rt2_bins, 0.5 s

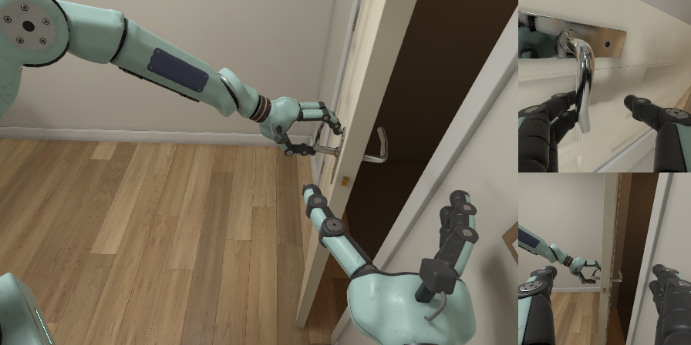R 622 -191 1195, 76 65 -7, 65 -76 -2, 152, tips 0 -92 177, 15 90 178, -15 90 178. L 879 82 984, 68 -50 -54, -44 32 -84, 66, tips 0 44 176, 15 -46 178, -15 -42 178. Camera 335 -260 1518, 47 49 -73, 73 -68 1

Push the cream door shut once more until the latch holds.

0 128 128 128 128 128 128 0 128 128 128 128 128 128 128 128 128 167 70 127 129 129 156 148 128 128 128 128 131 128 128 128 128
